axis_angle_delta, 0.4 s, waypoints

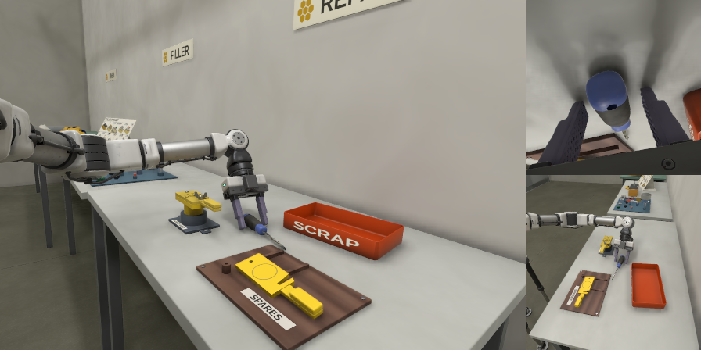R 795 33 17, -18 -51 -84, 94 -33 -1, 55. Base. Camera 237 -450 285, 76 62 -19, 64 -77 4

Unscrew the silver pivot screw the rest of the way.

position: -0.1 0.1 2.9; rotation: -0.10 -0.59 -0.80 5.0; gripper: 2.0
base: 0.0 0.0 0.0
